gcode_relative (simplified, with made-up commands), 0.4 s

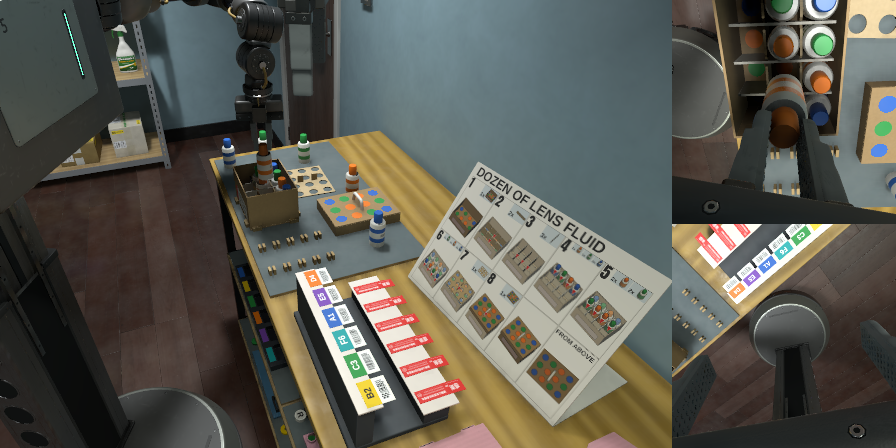R 521 -82 562, 0 0 -100, 0 -100 0, 110. L 323 426 211, 0 0 -100, 98 20 0, 21. Base. Camera 599 -632 730, -7 81 -58, 100 9 1

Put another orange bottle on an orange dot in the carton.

T2 G91 G1 X-0.4 Y-0.3 Z-46.7 A0.0 B0.0 C0.0 S0.0
